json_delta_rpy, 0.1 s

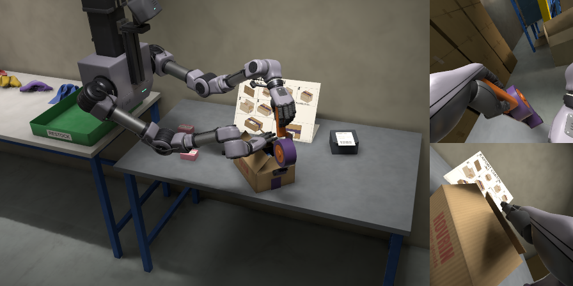R 657 62 930, 27 41 -87, 1 90 43, 29, tips 56 104 74, 30 143 97, 5 153 102, -20 145 97, -44 119 89. L 755 19 1134, 13 -18 -97, -70 68 -22, 16, tips 16 -31 124, 22 -61 125, 5 -62 125, -12 -56 122, -30 -58 109. Base. Camera 1300 -1448 2043, -42 73 -54, 88 46 -7

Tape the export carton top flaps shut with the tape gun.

{"right": {"position": {"x": -5.5, "y": 6.0, "z": -14.7}, "rotation": {"roll": 0.0, "pitch": 3.4, "yaw": 0.0}}, "left": {"position": {"x": -0.4, "y": 0.3, "z": -7.7}, "rotation": {"roll": 1.0, "pitch": 0.3, "yaw": 0.7}, "grip": 0.01}}
